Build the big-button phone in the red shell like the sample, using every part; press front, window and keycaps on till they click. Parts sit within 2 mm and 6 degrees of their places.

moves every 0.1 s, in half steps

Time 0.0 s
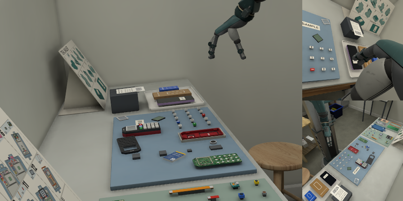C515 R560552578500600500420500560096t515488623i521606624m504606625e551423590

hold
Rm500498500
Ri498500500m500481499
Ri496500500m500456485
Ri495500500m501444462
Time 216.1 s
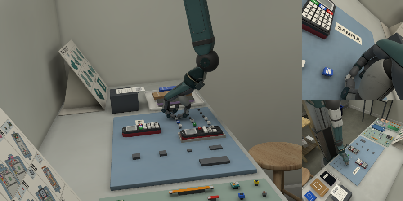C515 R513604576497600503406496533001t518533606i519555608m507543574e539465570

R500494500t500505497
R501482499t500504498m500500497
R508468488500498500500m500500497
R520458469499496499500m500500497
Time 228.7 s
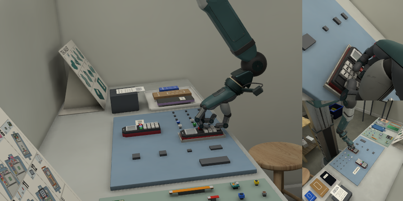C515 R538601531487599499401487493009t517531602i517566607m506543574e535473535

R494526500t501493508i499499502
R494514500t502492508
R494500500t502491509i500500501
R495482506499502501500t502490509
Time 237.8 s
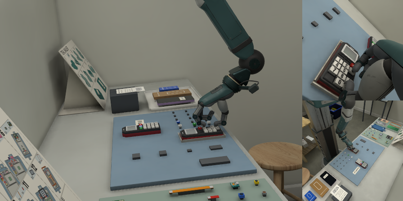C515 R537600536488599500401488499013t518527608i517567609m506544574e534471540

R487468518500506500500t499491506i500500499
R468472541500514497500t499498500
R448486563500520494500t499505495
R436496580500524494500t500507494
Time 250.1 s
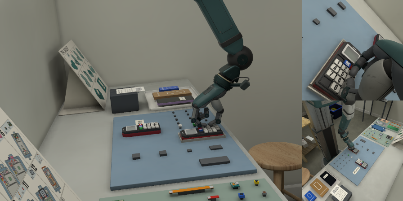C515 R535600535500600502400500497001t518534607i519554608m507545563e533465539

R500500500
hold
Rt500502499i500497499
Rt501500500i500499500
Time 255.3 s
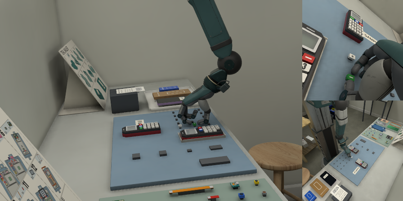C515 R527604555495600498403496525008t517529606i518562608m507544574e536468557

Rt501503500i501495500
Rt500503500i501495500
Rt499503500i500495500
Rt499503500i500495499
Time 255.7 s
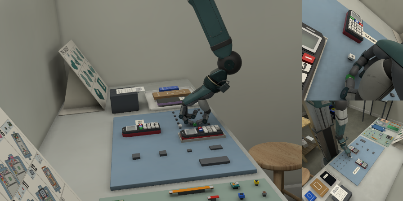C515 R527604555495600498403496525001t518533606i519556609m507544574e536468557

Rt500500499i500499499
Rt501502498i501497497m500500499
Rt500504497i501495496m500500497
hold
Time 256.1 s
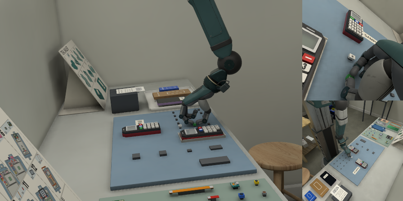C515 R527604555495600498403496525000t518534606i519555608m507544573e536468557

R500492500m500500497
R500478497m500500497
R501464482500494500500m500500497
R504458460499488499500m500500497
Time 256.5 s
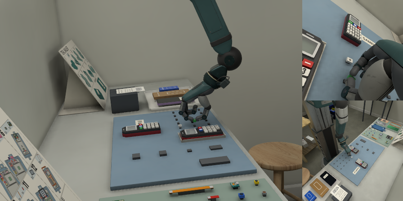C515 R527601554495600497403496524000t518534606i519555608m507544569e535463556

R507466433499482499500
R507482409497476497500m500500497
R507498403498474496500
R507506409498474496500m500500497
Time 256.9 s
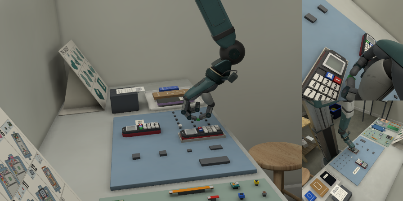C515 R528595536498600496400498506000t518534606i519555608m507544566e532459541

R505516435497482497500
R504522463499490499500
R502518483m500501498
hold
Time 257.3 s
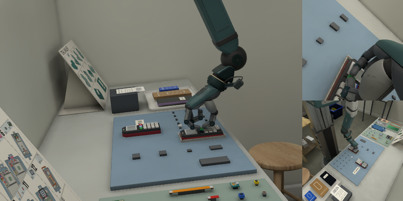C515 R529599527500600495400500497000t518534606i519555608m507544563e533462532

hold
hold
R500504497
R500510497
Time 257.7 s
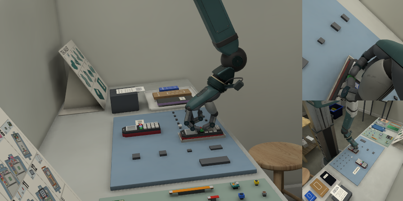C515 R529599526500600494400500497001t518534606i519555608m507545562e533462531

hold
hold
hold
Rt500502499i501497499
Rt501500500i500499500
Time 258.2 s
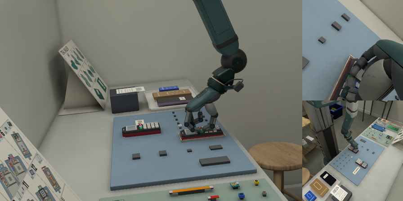C515 R529600526500600494400500497001t518534606i519555608m507545562e533463531

Rt500498500i500502500
Rt500495501i499505500
Rt499492500i499511500m500499503
Rt499496500i499509500m500498507
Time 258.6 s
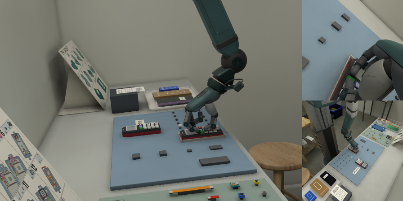C515 R529600526500600494400500497007t518530607i518560608m507545563e533463531

Rm499499509
Rm499499507
Rm500501505
R500498500
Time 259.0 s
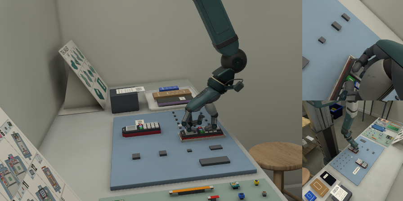C515 R529600526500600494400500497011t517528606i518566608m506543572e533463531

R500496500m500501502
R500494500
R500492500
R497490500500498503500
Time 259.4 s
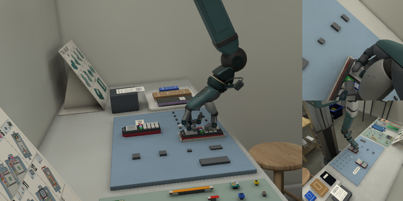C515 R529599526500600494400500497011t517528606i518566608m506544574e533462531

R491492498502496507500
R486498498505492510500
R486502498506490511500
R486504498506492511500
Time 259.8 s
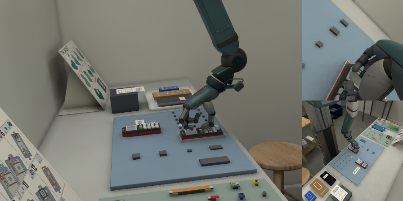C515 R527598526495600497400494492011t517528606i518566608m506544574e533463531

R490510499503494508500
R497520500
R500526500
R500530500
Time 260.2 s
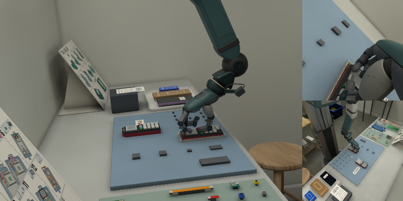C515 R525601526490600499401490489010t517530604i518566608m506544574e534467531

R497530500
Rt501497504
Rt501496505
Rt501495506
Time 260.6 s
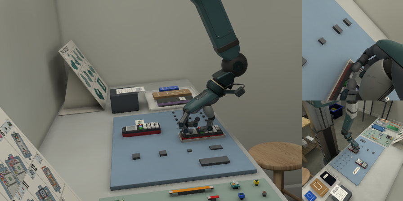C515 R526601526492600499401492489009t517531602i518566608m506544574e534466531

hold
Rt501494507
R496522499t501492508i500501500
R496510499t501491509
R496492502t501490509
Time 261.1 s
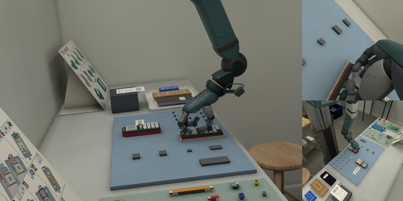C515 R525601526492600499401492489010t517530604i518566608m506544574e534466531

R496474504500502503500
R494468519499508501500
R487474545497516500500t500501498
R476486568497524497500t499505496
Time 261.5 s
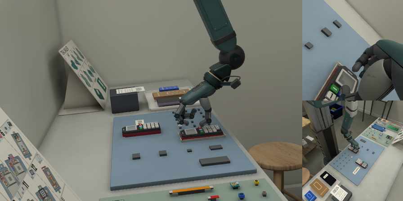C515 R523595531491600499401491495019t518521611i518567608m506544574e533460535

R467496584496530496500t499506495
R466504588496532496500
R471514582496528496500
R479526565497522497500
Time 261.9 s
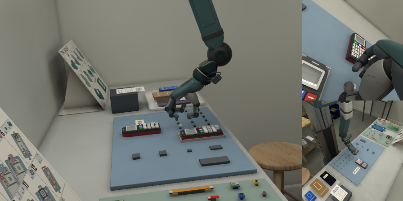C515 R517596548494600497402495518014t517527607i518567608m506544574e533458550

R486536542499512499500
R491536522499506499500
R498530509
R502520504
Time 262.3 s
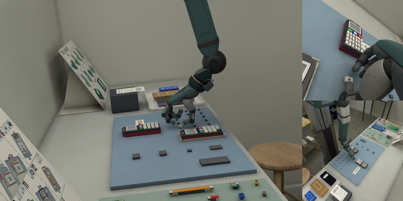C515 R515603554495600496403496524013t517527607i518567608m506544574e535465555

hold
hold
hold
R499502501500500500500
R497502500
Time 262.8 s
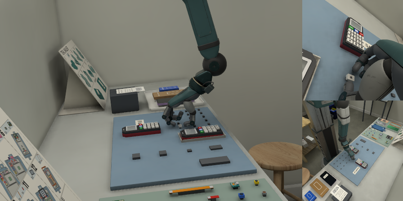C515 R515604554495600496403496524013t517527607i518567608m506544574e535466555

hold
hold
hold
Rt500503500i500495500
hold
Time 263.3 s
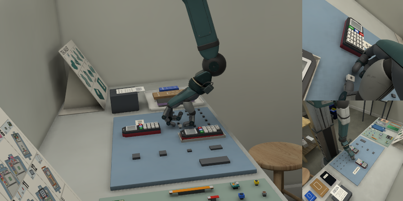C515 R514605554495600496403496524013t517527607i518566608m506544574e535466555

Ri500495500
Rt501503500i501495500
Ri501495500
Rt501503500i501494500
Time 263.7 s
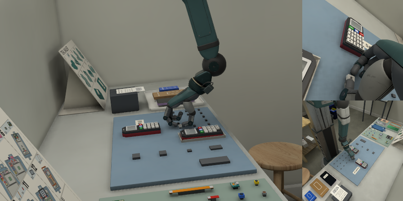C515 R514605554495600496403496524005t518531607i518560608m506544574e535466555

Rt500503500i501494500
Rt499503500i500494500
Rt499503499i500495499
Rt500500498i500498498
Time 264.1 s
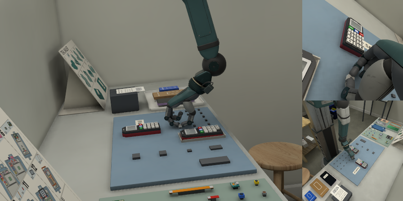C515 R514604554495600496403496524001t517534607i519555609m506544574e535466555

Rt501503498i501496497m500500498
Rt501505497i501495496m500500497
R500494500m500500497
R500482500t500506498i501494497m500500497
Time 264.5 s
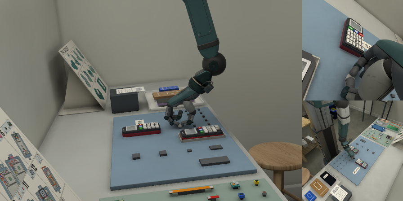C515 R514603554495600496403496524000t518534606i519555608m506544571e535465555

R510468492500498500500m500500497
R526458478500494500500m500500497
R543462458499490499500
R558476442500486497500t500506497m500500497
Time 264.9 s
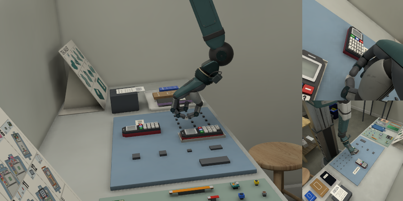C515 R520596549495600496402496520000t518534607i519554608m506544568e533459552

R568490434500482497500
R573498429498480496500
R572504430497480497500m500500497
R564510436499480499500
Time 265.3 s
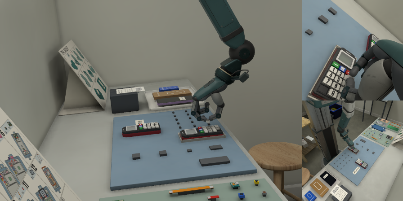C515 R537595533498600494400499504000t518534607i519554608m506544564e533461539

R547516451499484499500
R526522472499490499500
R511520488
hold
